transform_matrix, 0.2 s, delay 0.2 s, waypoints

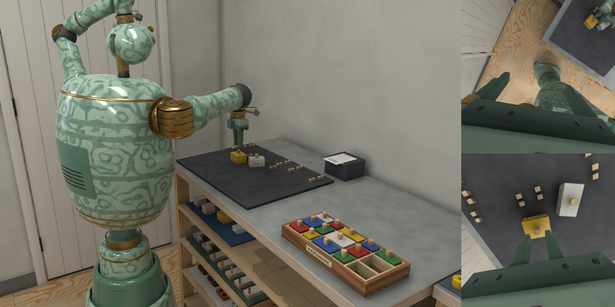R 595 -50 94, 0 -2 -100, -40 -92 2, 29. L 287 240 485, 10 0 -100, 1 -100 0, 110. Base. Camera -751 -1124 680, 72 60 -34, 64 -77 -1
right matrix: 0.917 -0.400 0.001 0.595 -0.400 -0.916 -0.017 -0.050 0.008 0.016 -1.000 0.094; gripper: 0.029
left matrix: 0.995 0.005 0.097 0.287 0.005 -1.000 -0.003 0.240 0.097 0.004 -0.995 0.485; gripper: 0.110
base: 0.000 0.000 0.000

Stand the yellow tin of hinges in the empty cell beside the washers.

right matrix: 0.917 -0.400 0.009 0.596 -0.400 -0.917 -0.015 -0.048 0.015 0.010 -1.000 0.093
left matrix: 0.995 0.005 0.097 0.287 0.005 -1.000 -0.004 0.239 0.097 0.004 -0.995 0.485
